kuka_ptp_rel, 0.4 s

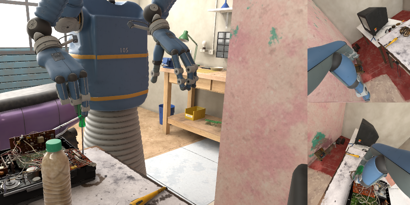R joints 133 -1 -40 129 -60 55 53, 544 -468 218, 5 18 -98, 100 -8 4, 6, tips 27 53 197, 30 99 199, 11 71 102, -18 61 94. L joints 132 -2 52 110 80 52 -66, 593 -95 285, 0 0 -100, -100 0 0, 154, tips 26 17 196, 37 -167 198, 7 -168 200, -22 -169 194. Torso joints 336. Camera 1344 -842 464, -72 64 -25, 66 75 2

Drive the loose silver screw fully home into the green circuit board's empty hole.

R: PTP_REL {A1 -0.09, A2 0.33, A3 -0.17, A4 -0.27, A5 -0.25, A6 0.02, A7 -0.02}
R: GRIP(0.3)
